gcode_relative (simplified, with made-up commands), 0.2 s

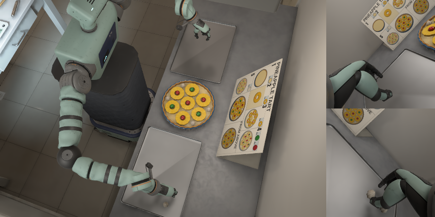R 565 -510 43, 0 0 -100, 100 0 0, 18, tips 13 18 104, 12 61 105, 6 36 62. L 504 241 135, -1 0 -100, -100 0 1, 24, tips 13 -14 105, 13 -65 106, 5 -37 62. Base. Camera 694 -605 1293, -20 34 -92, 94 32 -9

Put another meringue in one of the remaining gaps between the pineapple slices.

T1 G91 G1 X0.7 Y1.0 Z-14.8 A0.0 B0.0 C0.0 S11.4
T1 M100 (thumb) 0.1 4.9 0.0
T1 M100 (index) 0.0 -4.0 0.0
T2 G91 G1 X0.0 Y0.0 Z0.0 A0.0 B0.0 C0.0 S23.8
